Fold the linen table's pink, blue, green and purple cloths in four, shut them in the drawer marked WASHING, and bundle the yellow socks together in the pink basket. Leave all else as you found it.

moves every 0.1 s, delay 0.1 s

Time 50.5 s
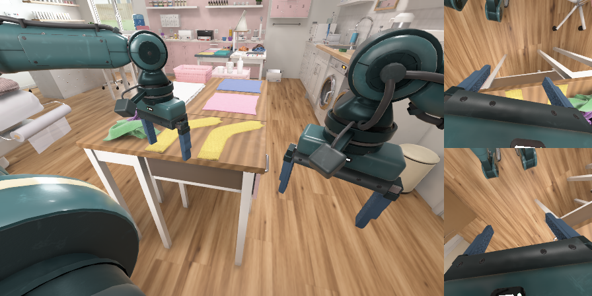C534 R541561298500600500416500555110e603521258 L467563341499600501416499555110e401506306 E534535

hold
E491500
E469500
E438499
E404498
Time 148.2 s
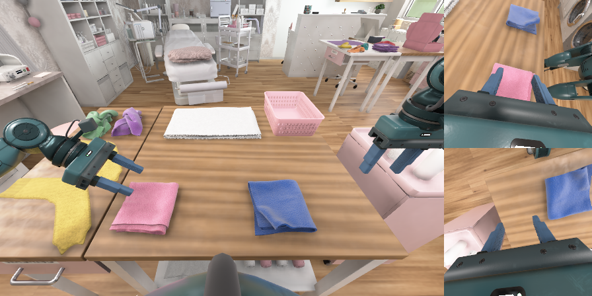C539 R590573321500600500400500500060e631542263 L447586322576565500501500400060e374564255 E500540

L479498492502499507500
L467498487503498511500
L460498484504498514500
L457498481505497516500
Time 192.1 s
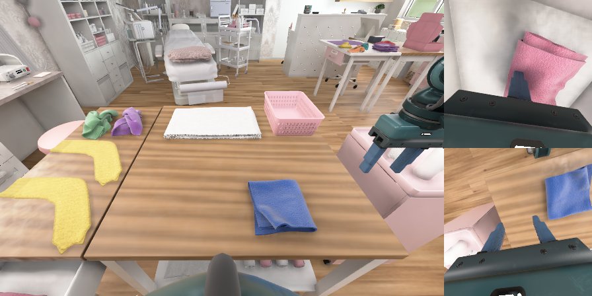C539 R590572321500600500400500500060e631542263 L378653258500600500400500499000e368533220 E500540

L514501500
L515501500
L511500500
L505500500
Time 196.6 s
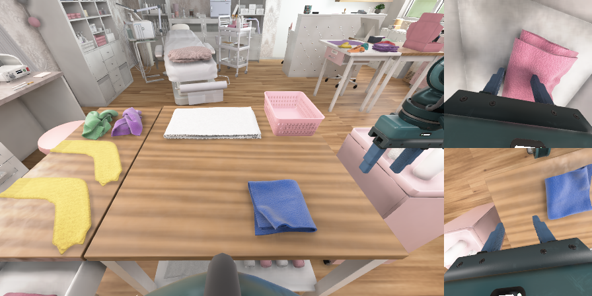C539 R590572321500600500400500500060e631542263 L382652258487599500401487500056e368535223 E500540

L500502500
hold
L500502500
hold
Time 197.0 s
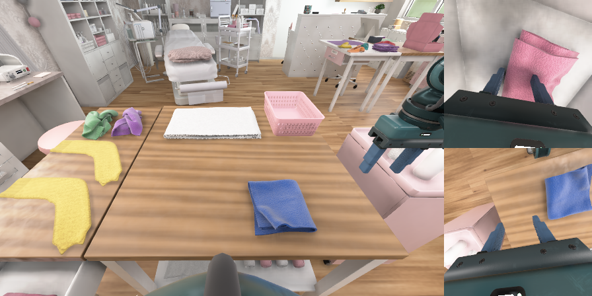C539 R590572321500600500400500500060e631542263 L382653258487599500401487500056e367535224 E500540

hold
hold
L500500500500500500460
L500500500500500500460
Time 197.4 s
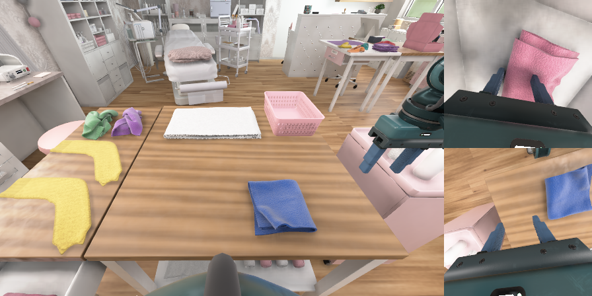C539 R590572321500600500400500500060e631542263 L382653258487599500401487500050e367535224 E500540

L500501500500500499490
L500501500500500499490
L500502500500500500490
L500502500500500500490
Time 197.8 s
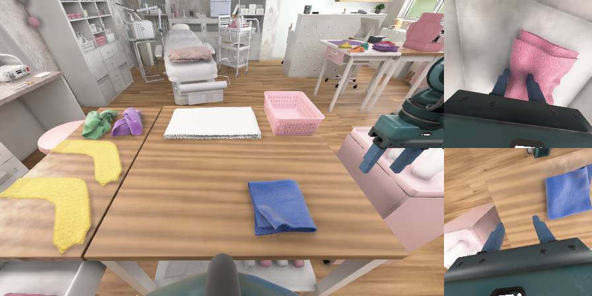C539 R590572321500600500400500500060e631542263 L382653258487599500401487500031e367535224 E500540

L500502500500500500490
L500501500500500500490
L500501500500500500490
L500502500500500500491
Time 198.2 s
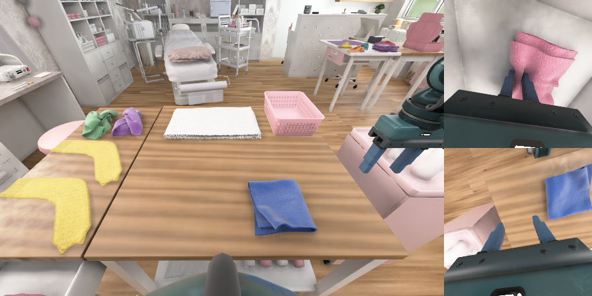C539 R590572321500600500400500500060e631542263 L381654258487599500401487500014e367536224 E500540

L500502500500500500493
L500502500500500499494
L500502500500500499495
L500503500500500500495
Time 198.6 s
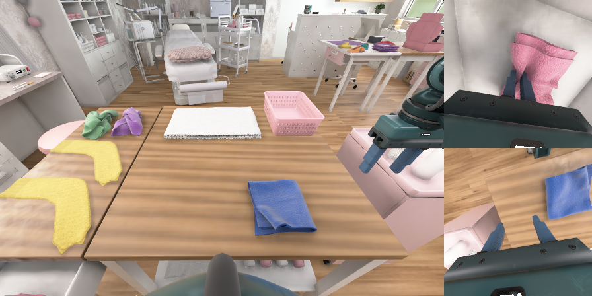C539 R589573321500600500400500500060e631542263 L381654258488599500401488500010e367536224 E500540

L500502500500500500495
L500502500
hold
hold
hold
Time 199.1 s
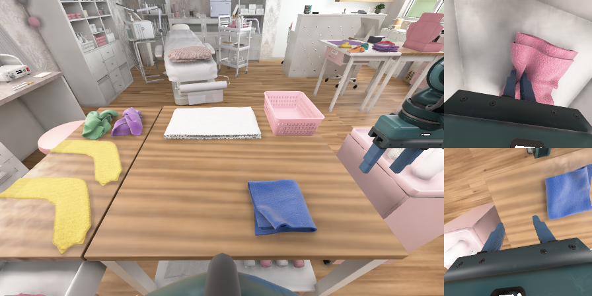C539 R589573321500600500400500500060e631542263 L381654258487599500401487500010e367536224 E500540

L500503500
hold
hold
L500502500
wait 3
L498496500
L495489500
L491480500
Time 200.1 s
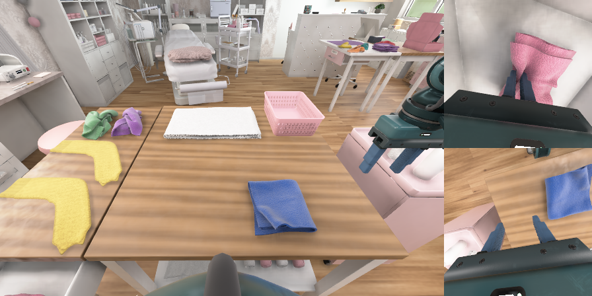C539 R590572321500600500400500500060e631542263 L381652258488599500401488500010e368534222 E500540

L489474500
L488471500
L488471500501500500500
L488472500501500498500
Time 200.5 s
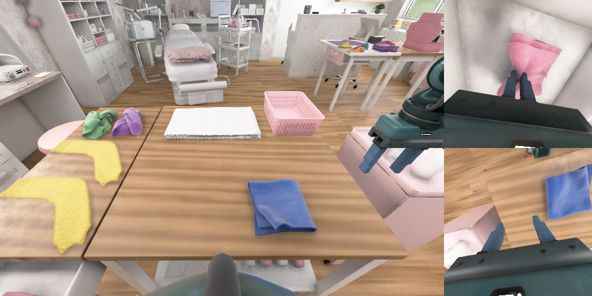C539 R590572321500600500400500500060e631542263 L376640258488599500401488499010e371527213 E500540

L487473500500500497500e509484481
L487473501500500497500e509486482
L487473501500500497500e509489484
L487473500500500496500e510490483
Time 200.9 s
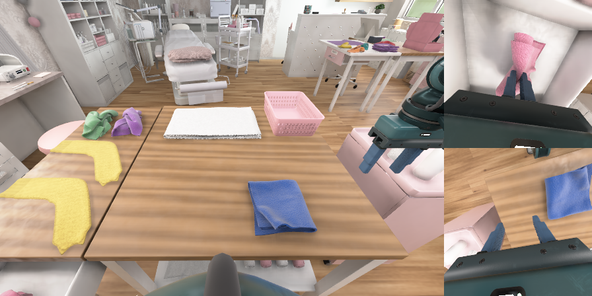C539 R589573321500600500400500500060e631542263 L370628258492600500400492499010e375521205 E500540

L486473500500500496500
L486473501500500496500
L487475501500500496500
L489480500500500497500
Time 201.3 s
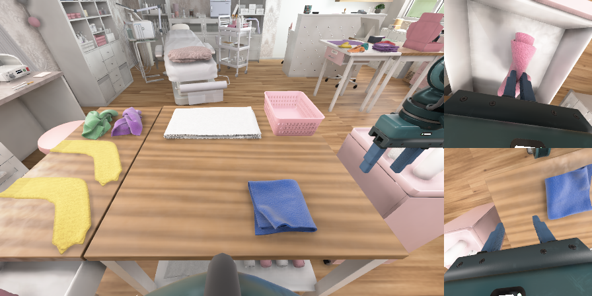C539 R590572321500600500400500500060e631542263 L365617258498600500400498499010e379517199 E500540

L492486500500500498500
L496493500
hold
hold
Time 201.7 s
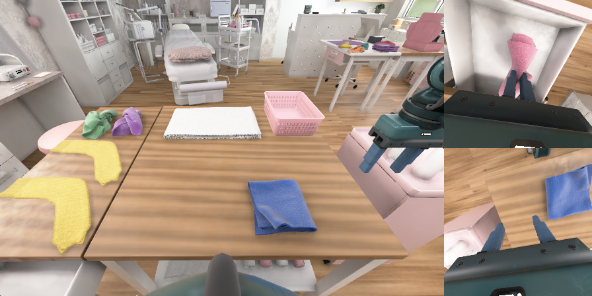C539 R590572321500600500400500500060e631542263 L362613258500600500400500499010e380516198 E500540

hold
hold
hold
hold
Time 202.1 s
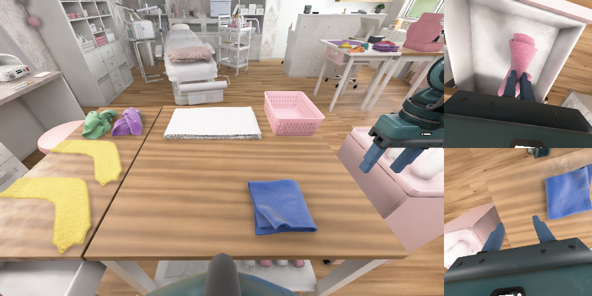C539 R590572321500600500400500500060e631542263 L362613258500600500400500499010e380516198 E500540

hold
hold
hold
hold
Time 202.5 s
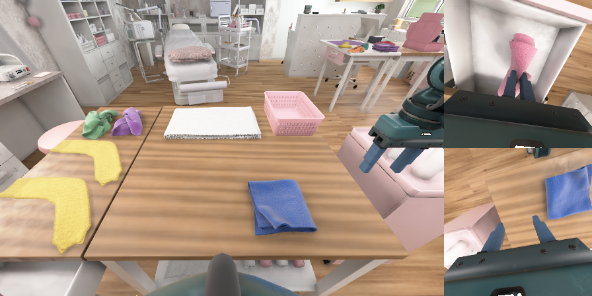C539 R590572321500600500400500500060e631542263 L362613258500600500400500499010e380516198 E500540

hold
hold
hold
hold
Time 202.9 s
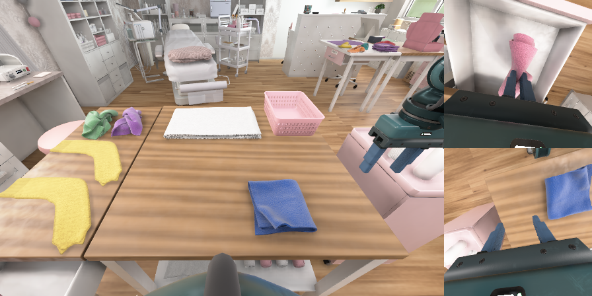C539 R590572321500600500400500500060e631542263 L362613258500600500400500499010e380516198 E500540

hold
hold
hold
hold
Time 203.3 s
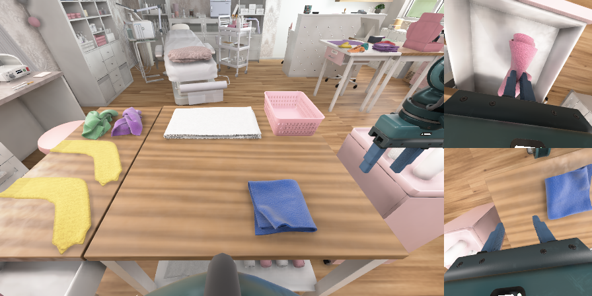C539 R590572321500600500400500500060e631542263 L362613258500600500400500499010e380516198 E500540

hold
hold
hold
hold
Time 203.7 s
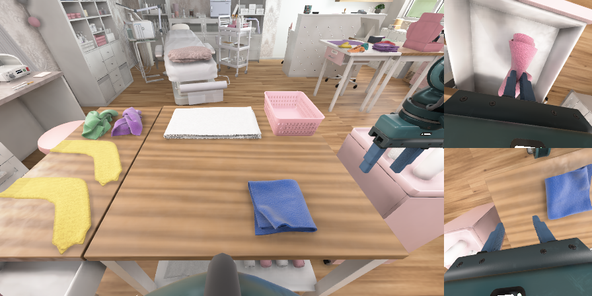C539 R590572321500600500400500500060e631542263 L362613258500600500400500499010e380516198 E500540

hold
hold
hold
hold
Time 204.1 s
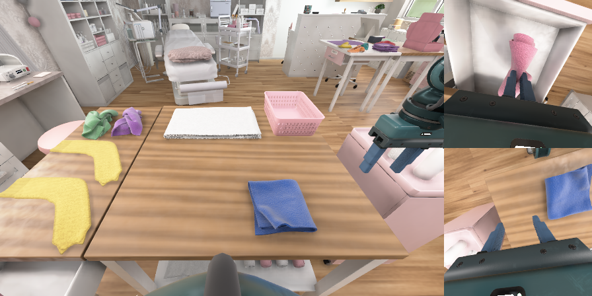C539 R590572321500600500400500500060e631542263 L362613258500600500400500499010e380516198 E500540

hold
hold
hold
hold
hold
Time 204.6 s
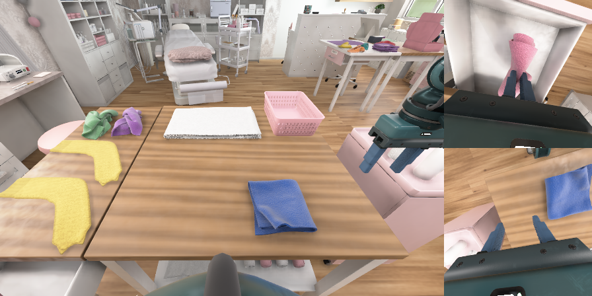C539 R590572321500600500400500500060e631542263 L362613258500600500400500499010e380516198 E500540

hold
L500498500
L500491500
L500481500
L501470501
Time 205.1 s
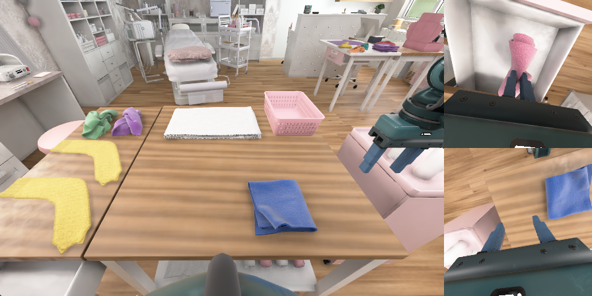C539 R590572321500600500400500500060e631542263 L362609258500600500400500499010e381515196 E500540

L502463502
L503461503
L503461503e508496491
L504461505500501499500
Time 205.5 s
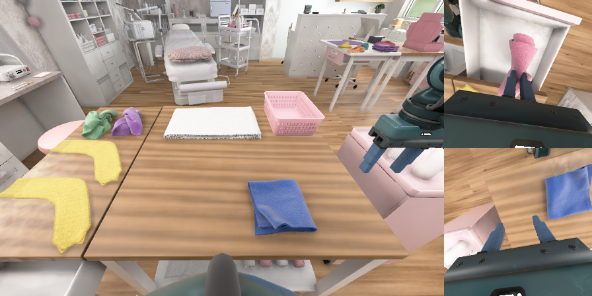C539 R590572321500600500400500500060e631542263 L363593259500600500400500499010e385511192 E500540

L506461508
L509465513
L512469518
L516475523
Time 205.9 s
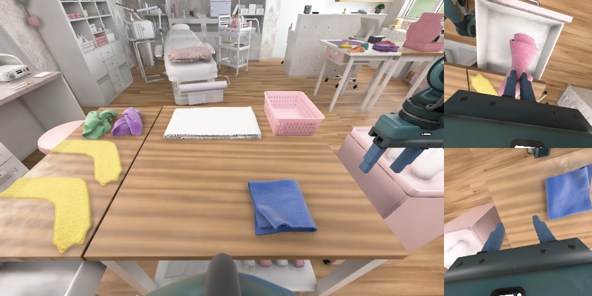C539 R590572321500600500400500500060e631542263 L367577265500600500400500499010e385509193 E500540

L518481528
L521485531
L522488531
L523490531500500499500
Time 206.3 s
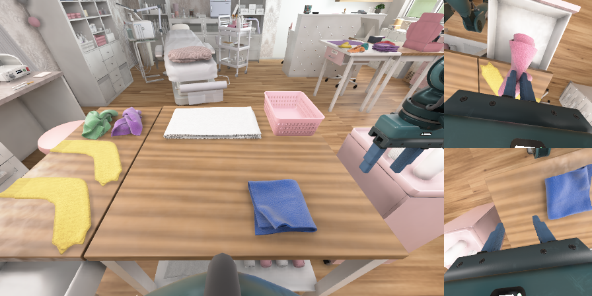C539 R590572321500600500400500500060e631542263 L375570277500600500400500499010e380510203 E500540

L524492531
L526495529e483515533
L528497528
L529499527
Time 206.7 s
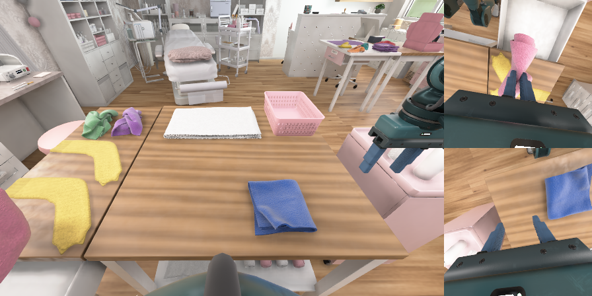C539 R590572321500600500400500500060e631542263 L386568290500600500400500499010e372516217 E500540

L530500526
L529500523
L527501520
L525501517e498565553
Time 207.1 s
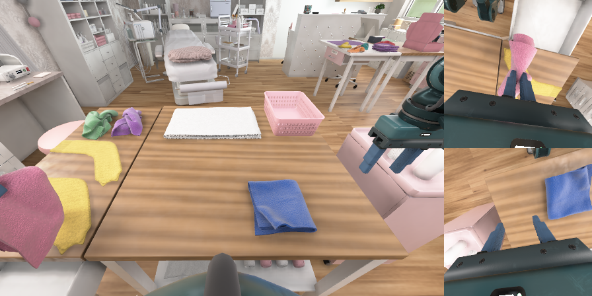C539 R590573321500600500400500500060e631542263 L398567301500600500400500499010e367532235 E500540

L524501516e504550548
L524500516e508522540
L528499516e507505533
L532500518e509500534
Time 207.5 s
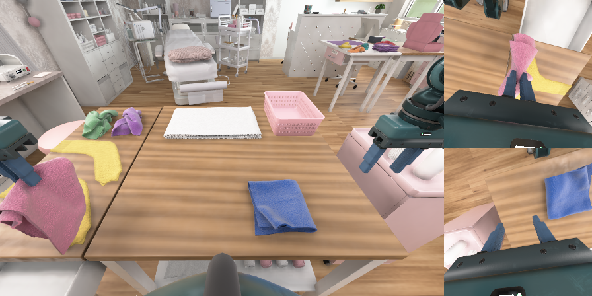C539 R590572321500600500400500500060e631542263 L409568308500600500400500499010e369545253 E500540

L535500519e513499538
L537500518e515499538
L537500516500500499500e515499534
L537500515e516495532
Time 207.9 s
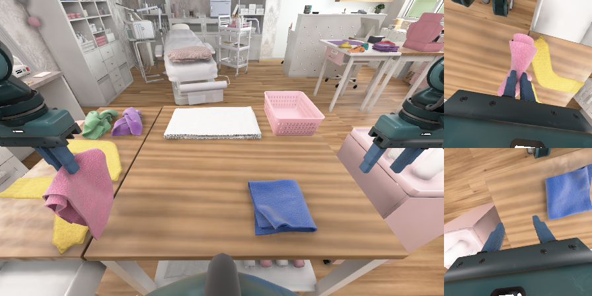C539 R589572321500600500400500500060e631542263 L424567316500600500400500499010e375545269 E500540

L531500512e514491525
L523500509500500499500e510491517
L513499505e506492509
hold
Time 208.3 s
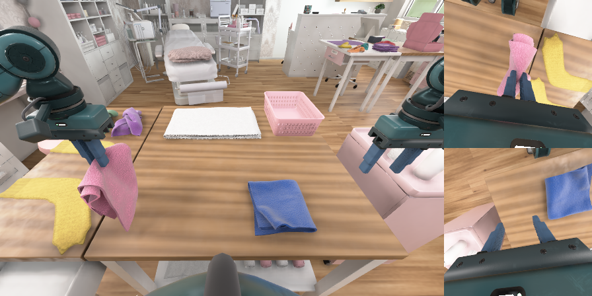C539 R589573321500600500400500500060e631542263 L434568320500600500400500499010e380542277 E500540

L501500500
hold
hold
hold
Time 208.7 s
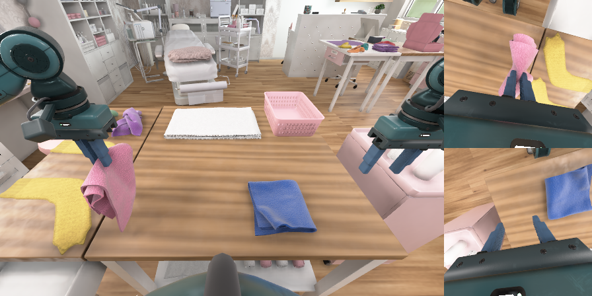C539 R589573321500600500400500500060e631542263 L435568320500600500400500499010e380542277 E500540

hold
hold
hold
hold
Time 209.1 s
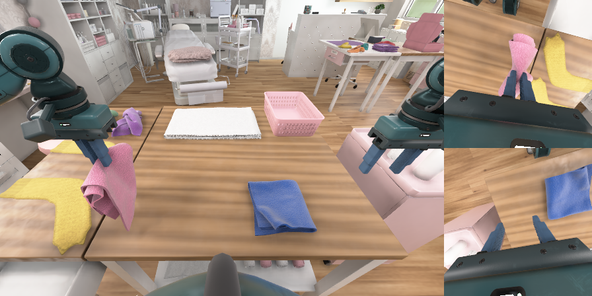C539 R590573321500600500400500500060e631542263 L435568320500600500400500499010e380542277 E500540

hold
hold
hold
hold
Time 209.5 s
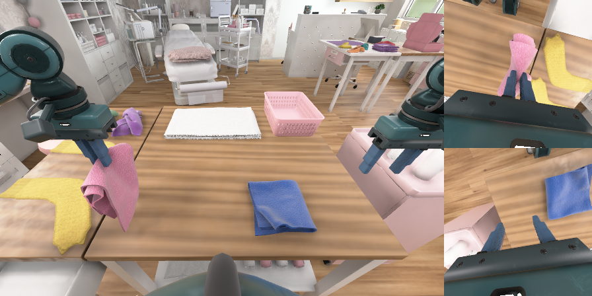C539 R590573321500600500400500500060e631542263 L435568320500600500400500499010e380542277 E500540

hold
hold
hold
hold
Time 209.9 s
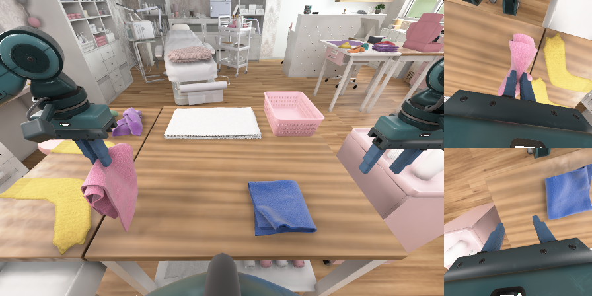C539 R590573321500600500400500500060e631542263 L435568320500600500400500499010e380542277 E500540

hold
hold
hold
hold
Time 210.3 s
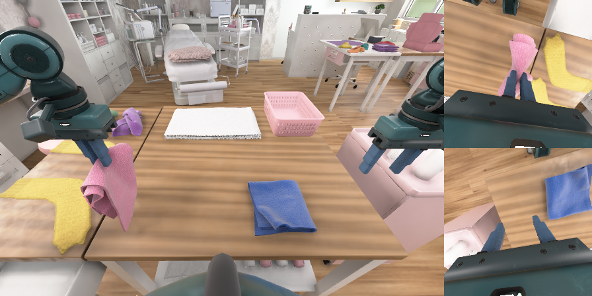C539 R590573321500600500400500500060e631542263 L435568320500600500400500499010e380542277 E500540

hold
hold
hold
hold
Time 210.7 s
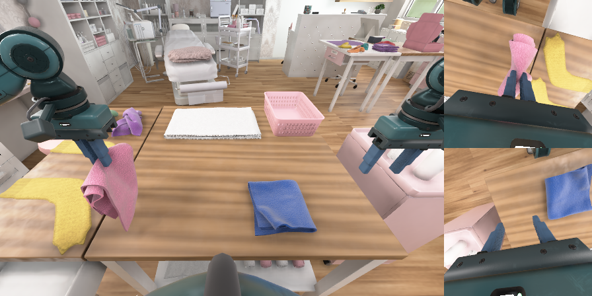C539 R590573321500600500400500500060e631542263 L435568320500600500400500499010e380542277 E500540

hold
hold
hold
hold
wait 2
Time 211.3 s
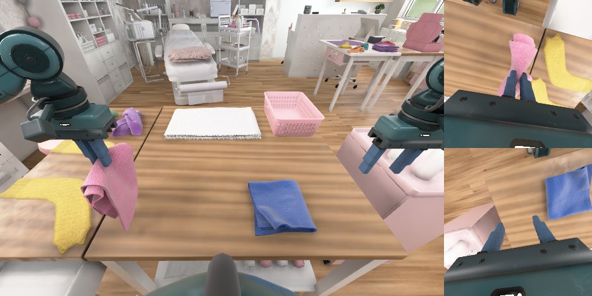C539 R590573321500600500400500500060e631542263 L435568320500600500400500499010e380542277 E500540

L502503503
L504508506e502499503
L508513508e504495505
L510515509500500500500e504495506
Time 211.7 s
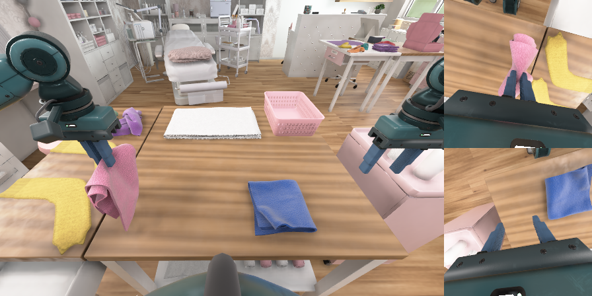C539 R590573321500600500400500500060e631542263 L436571322500600500400500499010e380541278 E500540

L512516506e503496505
L514517502e506501507
L515516500e507504508
L514518499500500500500e506506507
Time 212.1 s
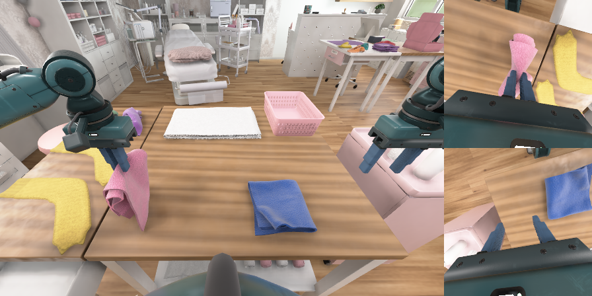C539 R589573321500600500400500500060e631542263 L442578324500600500400500499010e383541282 E500540

L512519500500500502500
L510519500500500504500
L510520499500500505500
L509520499500500507500
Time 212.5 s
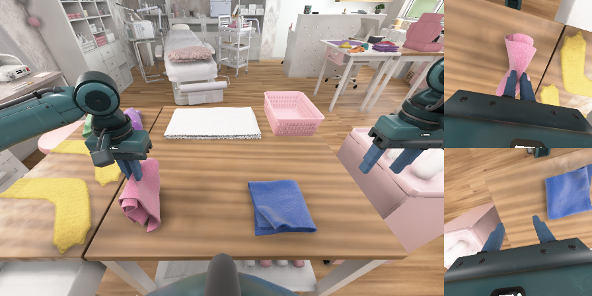C539 R590573321500600500400500500060e631542263 L447586324494600500400494499010e386544286 E500540

L511518500500500508500
L513516500500500509500e518498518
L515514500500500509500e522493520
L516512500500500509500e523490520
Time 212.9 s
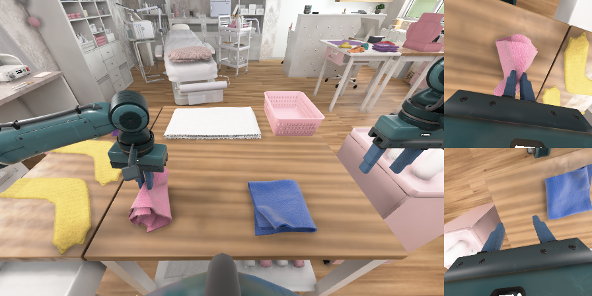C539 R589573321500600500400500500060e631542263 L452593324482598500402482499010e394544293 E500540

L516513499500500510500e527489521
L516513499500500510500e528488520
L516512500500500511500e531488520
L516512500500501511500e533490519
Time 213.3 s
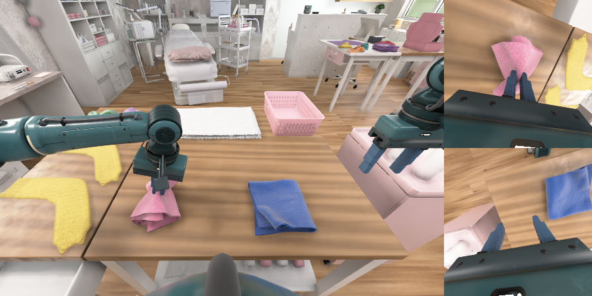C539 R590572321500600500400500500060e631542263 L459599324467594499406467499010e405539302 E500540

L516512499500501511500e536489517
L516513499500500511500e539491516
L516513499500500510500e538491513
L515513499500500509500e539493511
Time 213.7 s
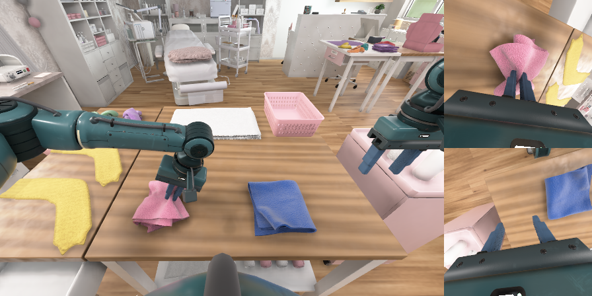C539 R590573321500600500400500500060e631542263 L466605324453588500412453500010e421536309 E500540

L515513499500500508500e535494508
L515513500500500507500
L512512500500500505500
L508508500500500503500
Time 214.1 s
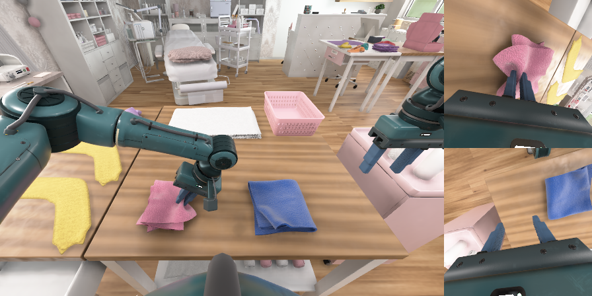C539 R590572321500600500400500500060e631542263 L471609324444583500417444500009e434535311 E500540

L504504499
L502501500500500501500
hold
L500500500
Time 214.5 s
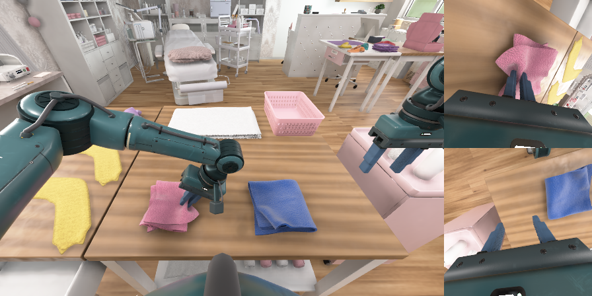C539 R590572321500600500400500500060e631542263 L473610324443582499418443500009e436536312 E500540

hold
L499500500500500500540
L500500500500500500540
L500500500500500500540
hold
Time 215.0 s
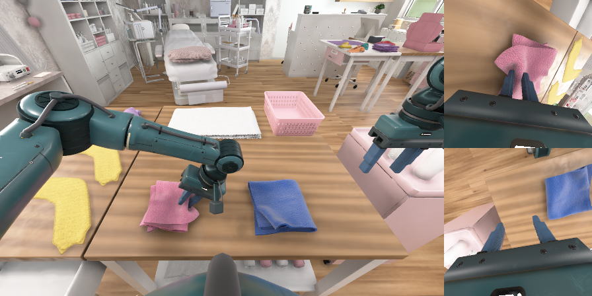C539 R590572321500600500400500500060e631542263 L473610324443582500418443500026e436536312 E500540

hold
hold
hold
hold
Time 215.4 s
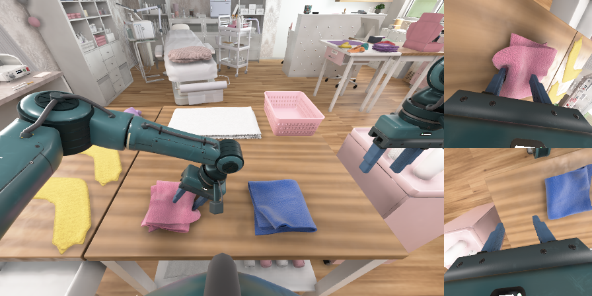C539 R590572321500600500400500500060e631542263 L473610324443582499418443500052e436536312 E500540

L501499500
L504493500500500497500
L507487500500500492500
L507480500500500488500
L505477499500500485500
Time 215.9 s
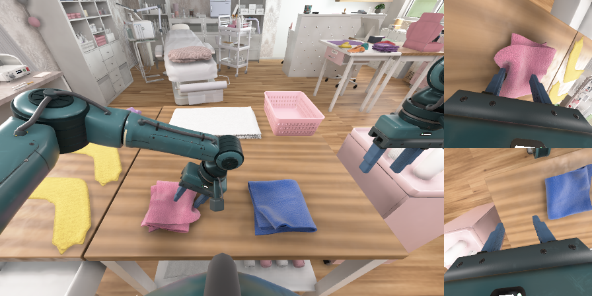C539 R590572321500600500400500500060e631542263 L474607324449586500414449500052e432534311 E500540

L500476498500500484500
L495477497500500484500e463488489
L490478495500500483500e456489484
L485479493500499483500
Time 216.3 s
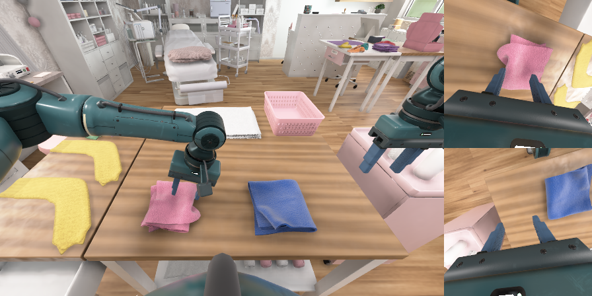C539 R590573321500600500400500500060e631542263 L474597323471596500404471500052e416529306 E500540

L479481492500499484500
L476483492500500485500
L478487493500500488500
L483491494500500491500
